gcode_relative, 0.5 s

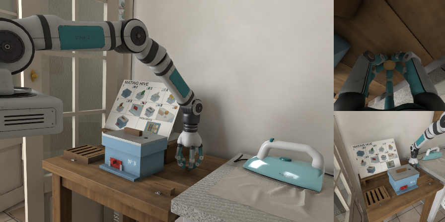R 738 62 836, 0 0 -100, 10 -99 0, 27, tips 0 -21 146, 20 -7 146, 13 18 146, -13 18 145, -21 -6 146. Base. Camera -25 -698 1227, 63 76 -15, 77 -63 5

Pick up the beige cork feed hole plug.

G91 G1 X-0.5 Y0.1 Z26.2 A0.0 B0.0 C0.0 S12.9
